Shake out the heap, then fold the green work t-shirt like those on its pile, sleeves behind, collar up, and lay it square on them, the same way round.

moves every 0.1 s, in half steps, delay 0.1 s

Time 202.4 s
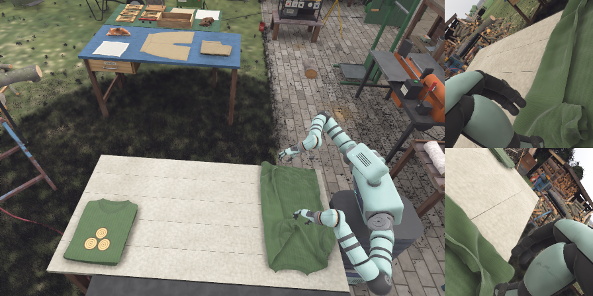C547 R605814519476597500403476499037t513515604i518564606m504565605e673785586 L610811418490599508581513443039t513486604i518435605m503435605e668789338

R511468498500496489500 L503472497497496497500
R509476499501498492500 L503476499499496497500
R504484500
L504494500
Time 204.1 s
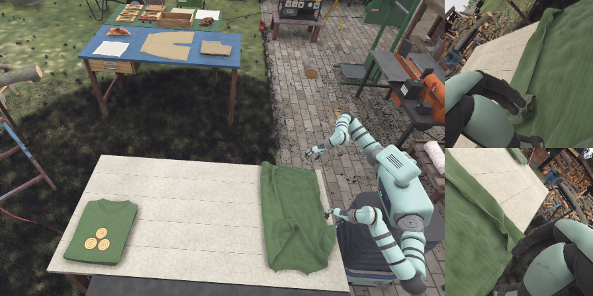C547 R644807517486599499401486497040t513513604i518565605m504565605e711782583 L647805416493600505583509446039t513486604i518435605m503434605e704787338

B486500499
hold
hold
hold
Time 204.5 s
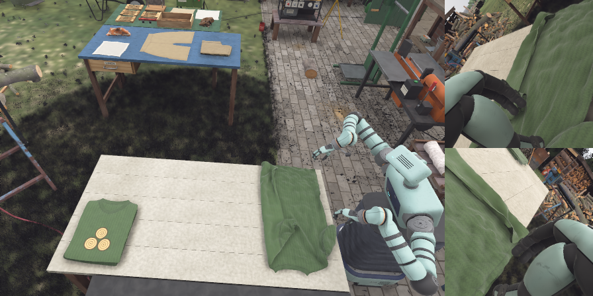C547 R654807517486599499401486497040t513513604i518565605m504565605e718782582 L658804415492600505583509446039t513486604i518435605m503434605e711787338

hold
hold
hold
hold
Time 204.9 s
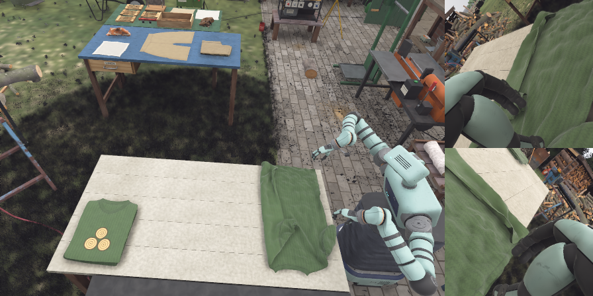C547 R654807517486599499401486497040t513513604i518565605m504565606e719782582 L657804415493600505583509446039t513486604i518435605m503434605e711786337

hold
hold
R504498500 L504498501500504500500
R504502500 L506502502500508500500t500501500
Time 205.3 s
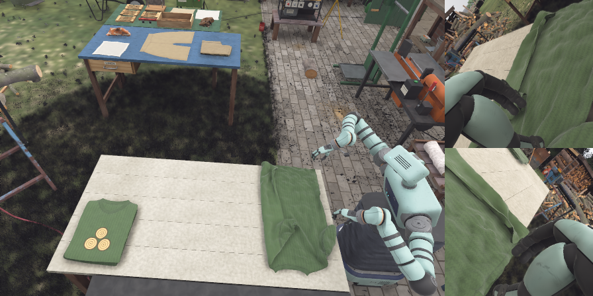C547 R653807517486599499401486497040t513513604i518565605m504565606e719782582 L657805415493600505583509446039t513486604i518435605m503434605e711787337

R504506500501502498500 L503506503498512499500
R504508500 L503508503498516499500
R505510498499502497500 L505510504498518499500
R505510498500502496500 L507510505498520499500
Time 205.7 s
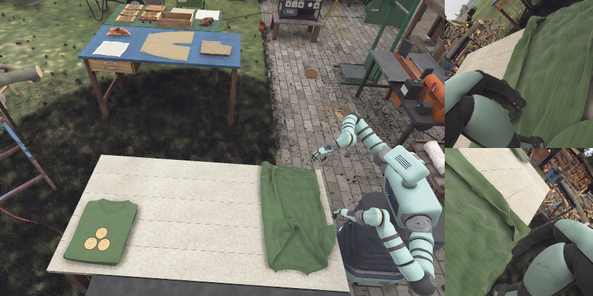C547 R654809517487599500401487498040t513513604i518565605m504565606e718782582 L657807416494600505578508438040t513487604i518435605m503434605e711788337

R505512498 L506512507498522499500
R506512500499502497500 L506512507498522499500i500499500
R507514498500502496500 L506514507498524499500
R507514498500502496500 L506514507498526499500
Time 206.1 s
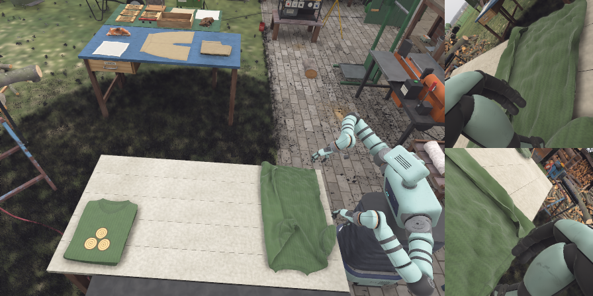C547 R655812516489599499401489499040t513513604i518565605m504565606e718783582 L658810417495600504567506426040t513487604i518435605m503434605e710790337

R507514498501502496500 L507516505498526499500
R507516498501502496500 L508516507498528499500m500499500
R507516498500502496500 L508516507499528497500
R505516498500502496500 L506516507497526497500
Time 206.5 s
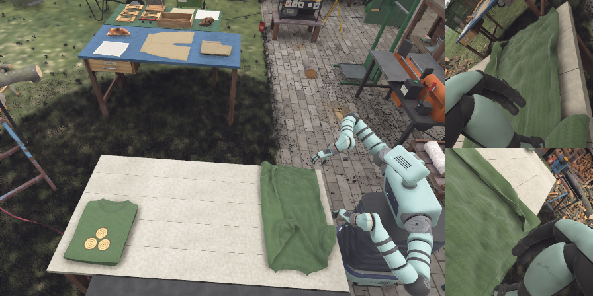C547 R656816516493600500400493501040t513513604i518565605m504565605e717784582 L659814419496600504550505414040t513487604i518434605m503434605e708794338

R505514498499502497500 L506516507496526499500
R507514498499502497500 L506514507498526499500
R507514498501502496500 L506514507498526499500
R507514498501502496500 L506514507498524499500t500501500
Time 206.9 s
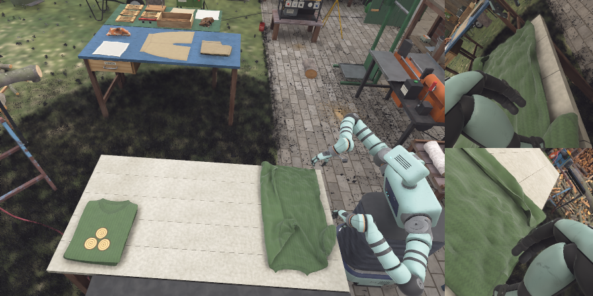C547 R657820516495600499400495502040t513513604i518565605m504565605e717785582 L660818420499600502532503405041t513487604i518434605m503434605e705798339

R505512498499502497500 L506512507498522499500
R505510498499502497500 L506510507498520499500
R505508498 L507510505498518499500
R505508498501502498500 L505508504498516499500
